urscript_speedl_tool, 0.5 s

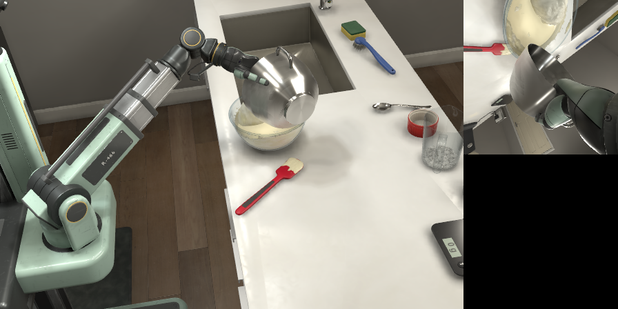R 11 849 1311, 61 0 -79, 65 56 51, 1, tips 15 44 123, 20 56 125, 5 63 125, -12 69 119. Camera 1150, -6 64 77, 100 9 0

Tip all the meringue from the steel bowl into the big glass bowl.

speedl(in_tool([0.001, 0.001, -0.012, 0.04, -0.06, -0.01]), a=5)
rq_move(255)
set_thumb([0.000, 0.000, 0.000])
set_index([0.000, 0.000, 0.000])
set_middle([0.000, 0.000, 0.000])
set_ring([0.000, 0.000, 0.000])
